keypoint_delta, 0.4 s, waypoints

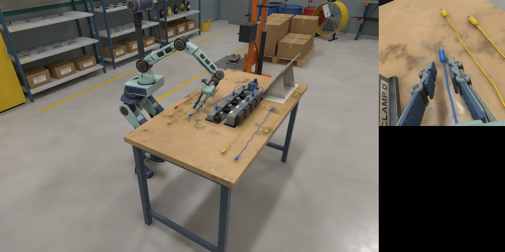R 33 894 1684, -58 57 -59, -71 -1 70, 24. Base. Camera 944, -1 53 85, 100 2 0

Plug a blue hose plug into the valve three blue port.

R472515474500500501500500501
